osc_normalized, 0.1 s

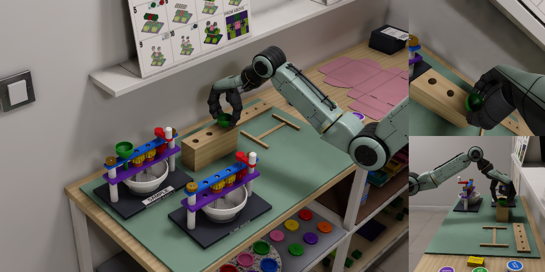R 708 -84 129, 3 0 -100, 95 -30 3, 41, tips 20 25 148, 31 85 150, 8 85 150, -13 49 69. Base. Camera 115 1134 1000, 39 -72 -57, -87 -49 3

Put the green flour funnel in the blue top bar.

[-0.001, -0.001, 0.037, 0.000, 0.000, 0.000, 0.55, 0.000, 0.000, 0.000, 0.000, 0.000, 0.000, 0.000, 0.000, 0.000, -0.006, 0.006, -0.009, 0.000, 0.000, 0.000]
